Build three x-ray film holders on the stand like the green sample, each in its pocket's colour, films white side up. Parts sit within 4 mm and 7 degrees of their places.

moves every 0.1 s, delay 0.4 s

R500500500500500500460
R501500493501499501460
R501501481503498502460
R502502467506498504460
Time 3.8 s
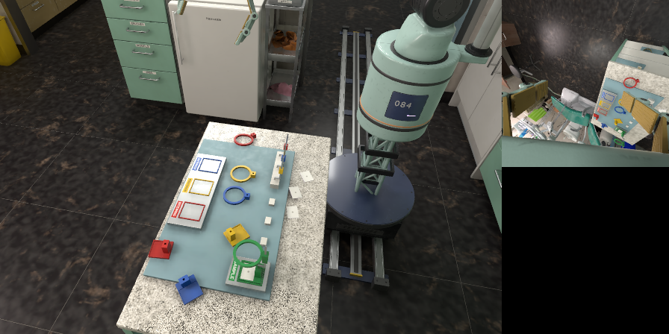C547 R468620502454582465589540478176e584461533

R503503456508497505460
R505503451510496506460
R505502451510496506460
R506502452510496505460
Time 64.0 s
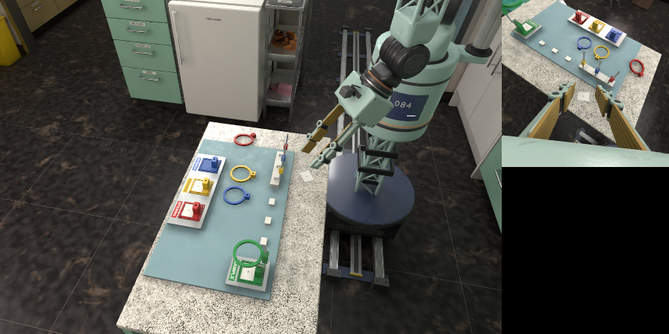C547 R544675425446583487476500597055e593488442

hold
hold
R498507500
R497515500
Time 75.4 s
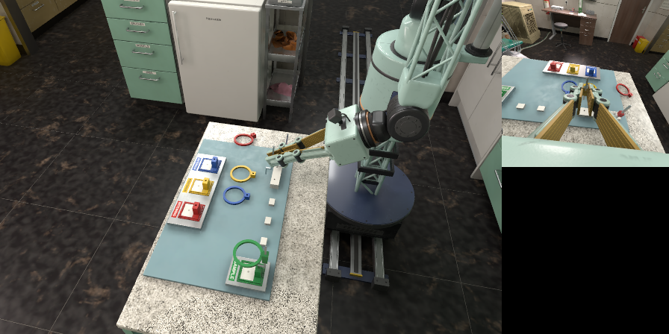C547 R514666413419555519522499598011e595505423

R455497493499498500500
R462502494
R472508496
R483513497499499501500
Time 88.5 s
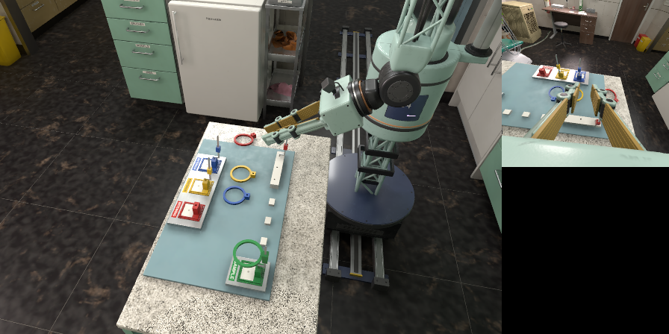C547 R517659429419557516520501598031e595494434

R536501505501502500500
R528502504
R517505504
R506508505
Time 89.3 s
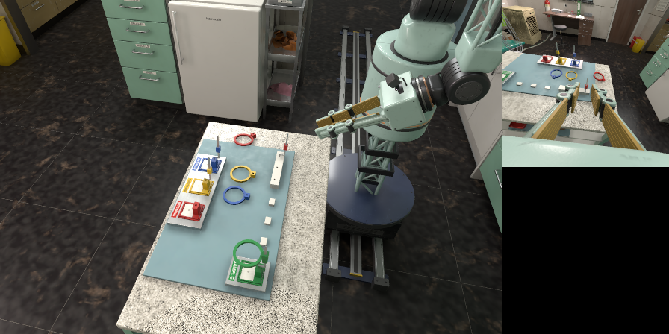C547 R552657433418554517520501598031e622494424

R477517505
R481513503
R488508502
R492505502
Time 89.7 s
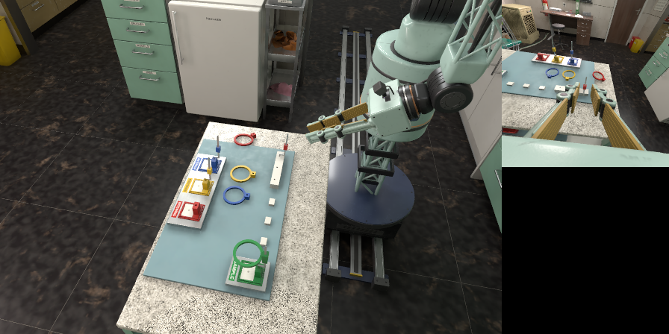C547 R544665435418554518522500598031e613501419

R497502500
hold
hold
hold
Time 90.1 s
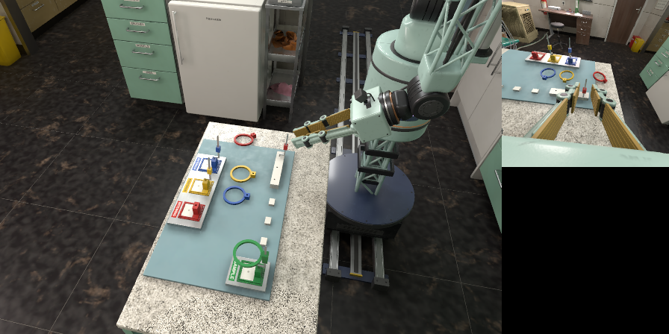C547 R536670437418554518522500598031e604507417

R495506501
R490512503
R486516503
R486516503
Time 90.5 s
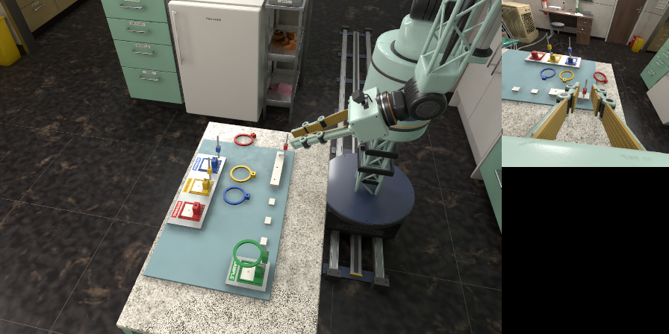C547 R535671437418554518521500598031e602507417

R490512502
R493508502
R497503501
hold
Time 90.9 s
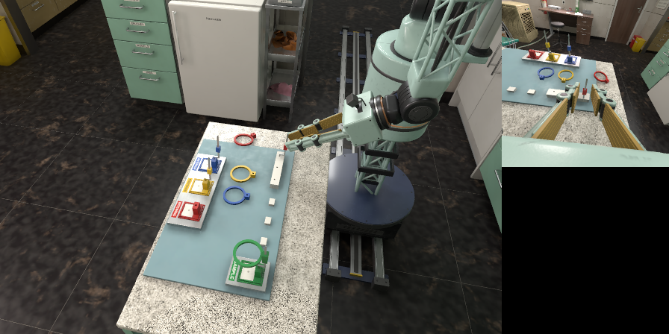C547 R531675438418554518521500598031e598512415

hold
R501500500500500500469
hold
hold
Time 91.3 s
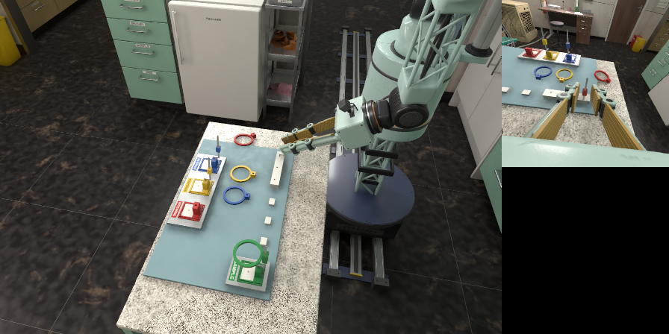C547 R528679439418554518521500598031e593516414

hold
hold
hold
hold
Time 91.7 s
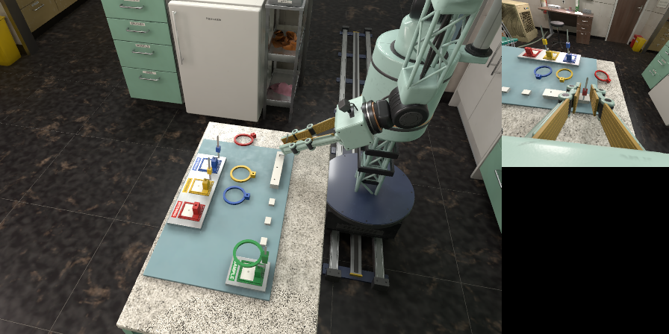C547 R528679439418554518521500598026e593516414

hold
R500490500
R499480498
R494476493
R485479486499500499500
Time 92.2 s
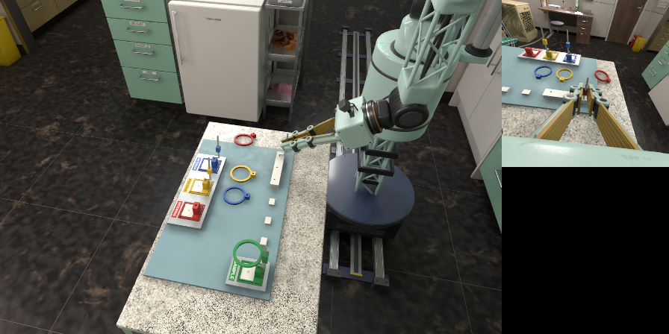C547 R528679439418554518521500598011e593516414

R474482477
R467483470
R463486466
R462488465499498500500
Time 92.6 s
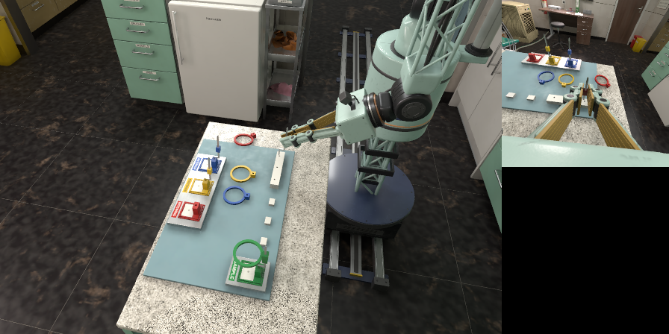C547 R527671437418555518521500598011e595508419

R461490465
R460492466499498500500
R460492465
R461493465498498500500
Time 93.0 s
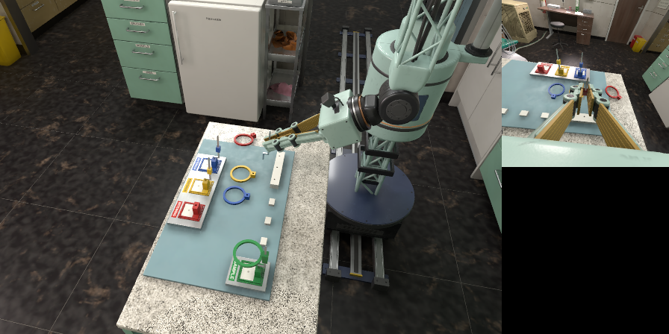C547 R512665424419556520523499597011e592502427

R461495464498498500500
R460496465
R462498466
R465500469498498501500
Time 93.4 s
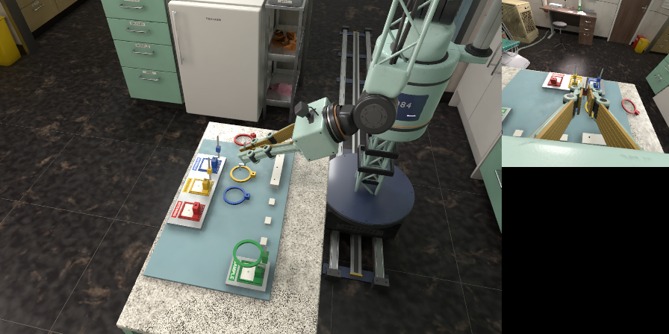C547 R497662411420557520523498597011e586503430

R469502473
R474505477499498501500
R482508483
R489512490
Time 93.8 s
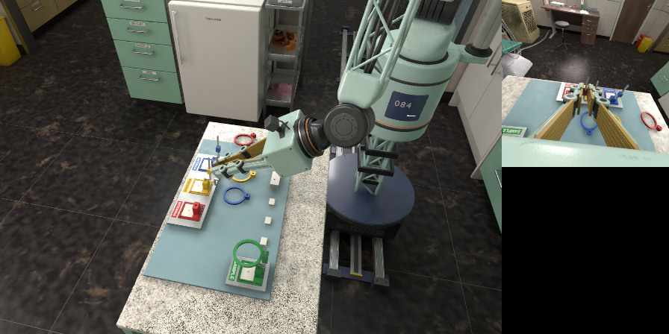C547 R479660395421558519523499597011e580508429

R494512496
R499509499
R501505500
hold
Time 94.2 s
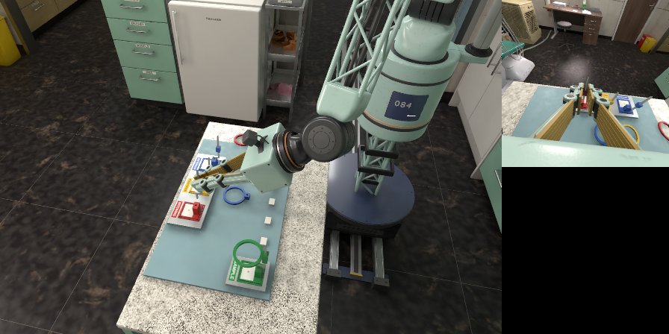C547 R469662386421558519523499597011e574514426

R500501500500500499500
hold
hold
R500502500
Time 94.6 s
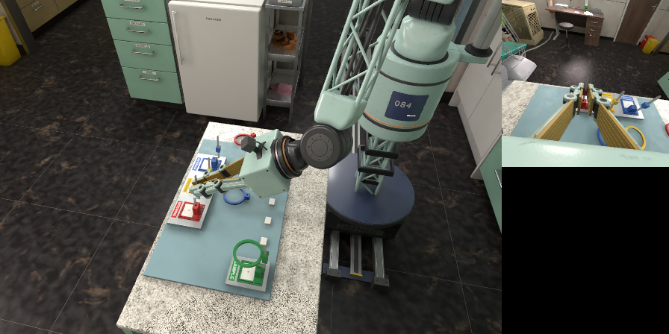C547 R468665386420558517521500598011e573518424

R500504501
R500506500
R500506500
R500505500
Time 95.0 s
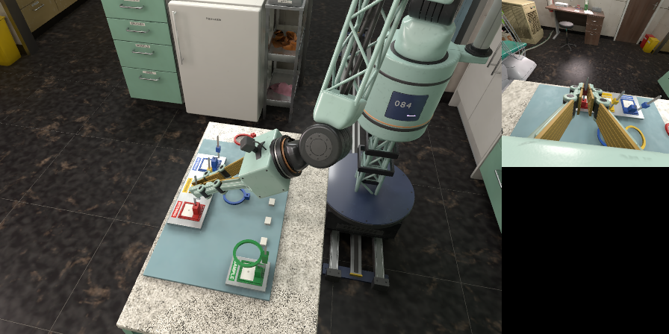C547 R468665386421558517521500598011e573517425

R500504500
R500503500
hold
hold
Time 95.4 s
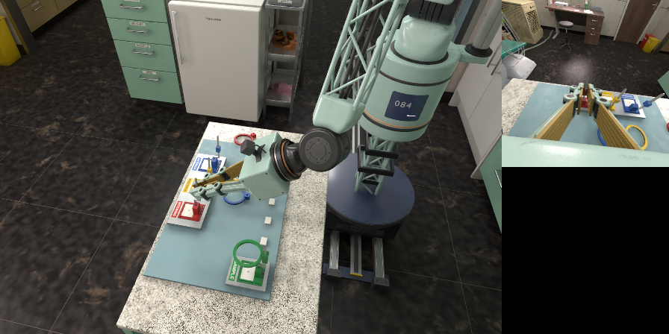C547 R468668386421558517521500598011e572519424

hold
R500503500
R500506500
R499507500
hold
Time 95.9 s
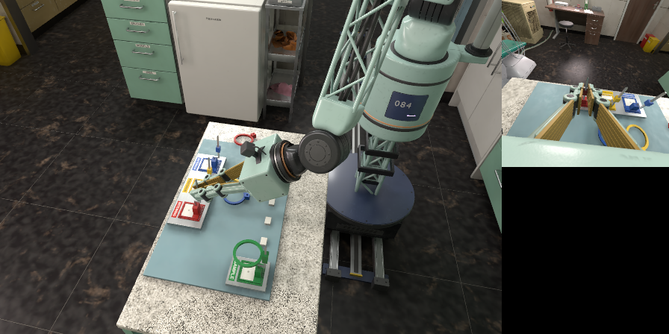C547 R468669386421558517521500598011e572520423

R500502501
R500502501500500500517
hold
R499501500
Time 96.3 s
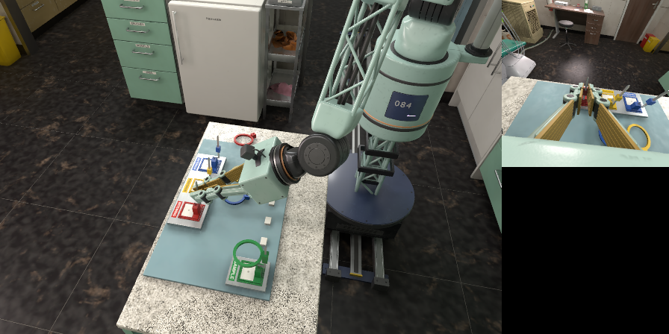C547 R468671386421558517521500598011e571521422

hold
hold
hold
hold
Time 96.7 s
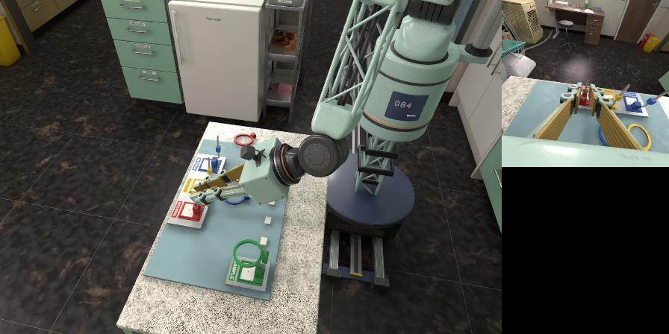C547 R468671386421558517521500598020e571522422

hold
hold
R508493499
R515485498
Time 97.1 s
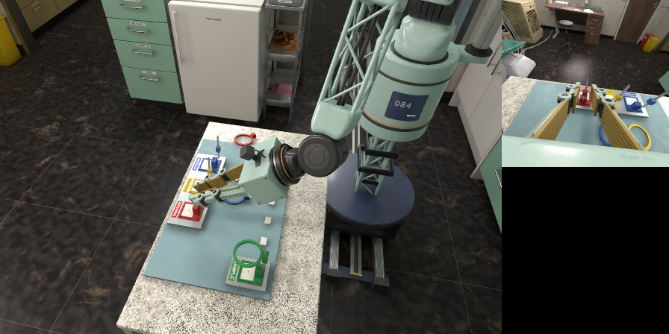C547 R468671386421558517521500598028e571522422

R520474498
R521471501
R528476508
R535487515500501500504
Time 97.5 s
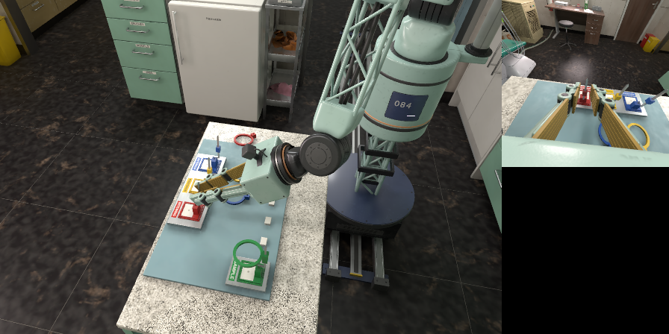C547 R470669386421558517521500598028e572521422

R539502520
R539514523501501500500
R535522522
R529525519
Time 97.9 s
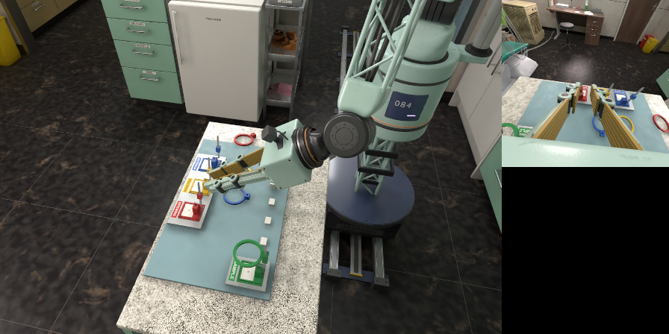C547 R481659387420558516521501598028e580511426

R522527516
R515526513
R508523508
R503518505
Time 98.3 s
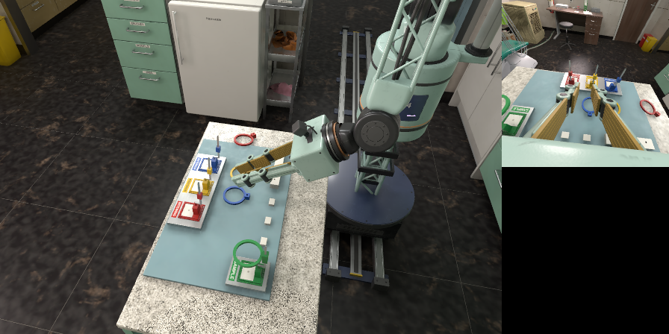C547 R496665396420558516520501598032e587507424

R500514503
R499508501
R499503500
R500501500
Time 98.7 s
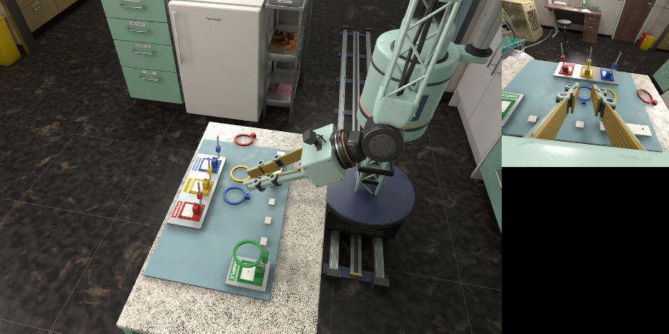C547 R502674400420557517521501598032e587513419

hold
hold
R499505501
R497511501
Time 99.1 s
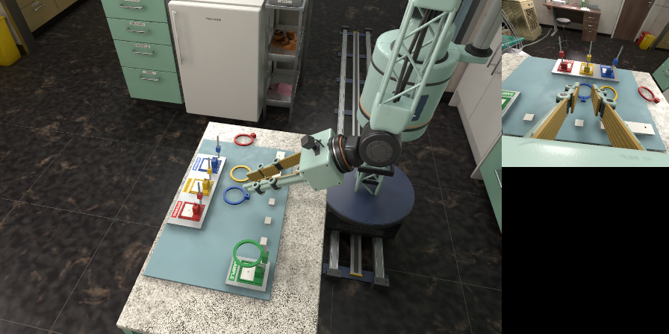C547 R502678401420558517521500598032e586516417

R495518501
R495522501
R495521500
R496517500
R498511500
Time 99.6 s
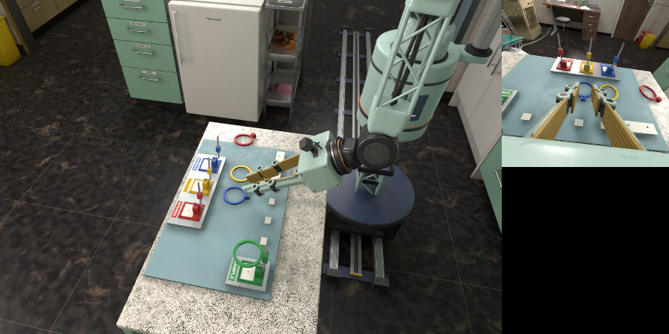C547 R501681401421558518522500598032e585518417

R499507501500499500500
hold
hold
hold
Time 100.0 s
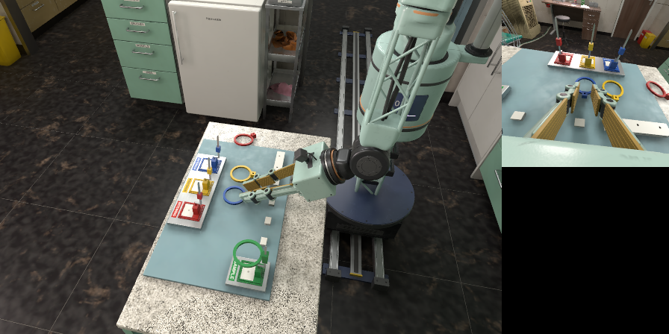C547 R499688402420558518522500598032e581525413

R500500500500500500468
hold
hold
hold
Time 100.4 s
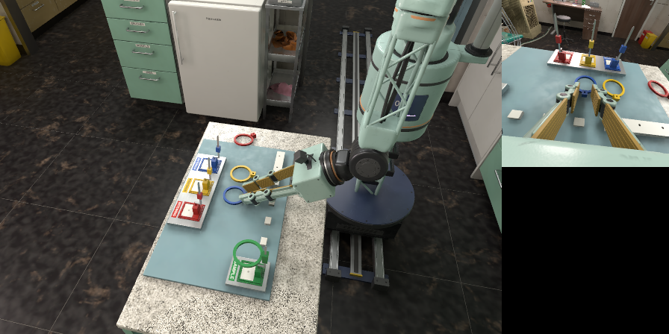C547 R499690402420558517521500598032e580527412

hold
hold
hold
hold
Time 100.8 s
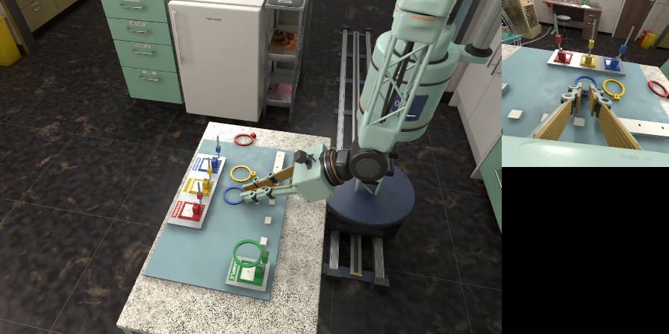C547 R499690402420558517521500598018e580527412

R500488500500500501500
R500474501501500503500
R499459505501500506500
R497451510502501509500
R496449517502501509500
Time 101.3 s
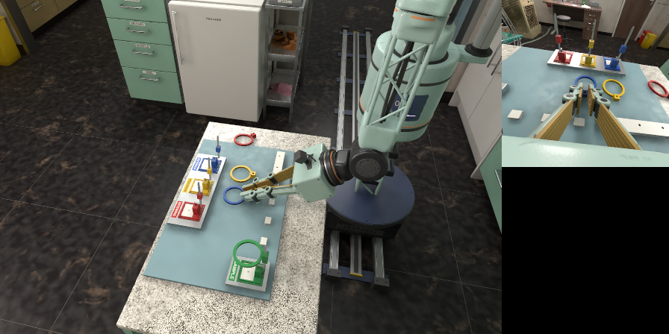C547 R499690402420558517521500598013e580527412

R494450522502501509500
R490453529502501506500
R488458534
R483466538500501499500
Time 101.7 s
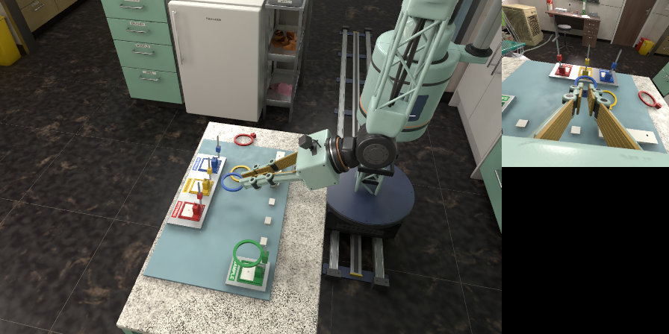C547 R498675404416552517520500598013e584517417

R478474537500501496500
R473486530500501494500
R471497520499501494500
R474505508499501496500
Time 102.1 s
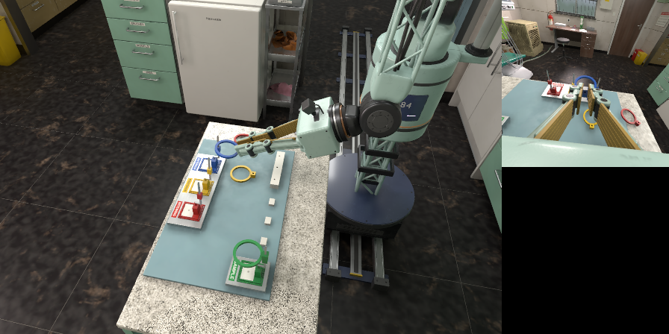C547 R495655415413545518520500598013e586503429

R480508501499500498500
R490509498500500499500
R497508499
R501504499
